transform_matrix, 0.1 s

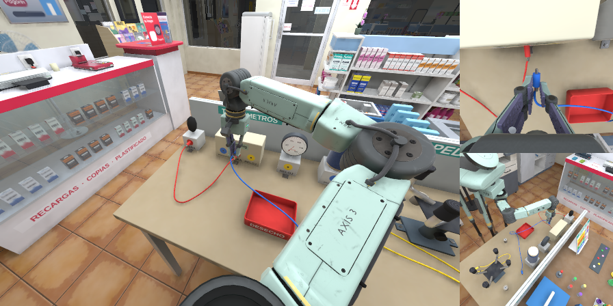R 717 0 125, -1 -1 -100, -40 -92 1, 12. Base. Camera 241 3 517, 76 3 -64, 3 -100 0
matrix: 0.915 -0.403 -0.007 0.717 -0.403 -0.915 -0.009 0.000 -0.003 0.011 -1.000 0.125; gripper: 0.012
base: 0.000 0.000 0.000

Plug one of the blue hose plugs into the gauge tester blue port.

matrix: 0.929 -0.371 0.001 0.744 -0.371 -0.929 0.000 0.038 0.001 -0.001 -1.000 0.090; gripper: 0.000
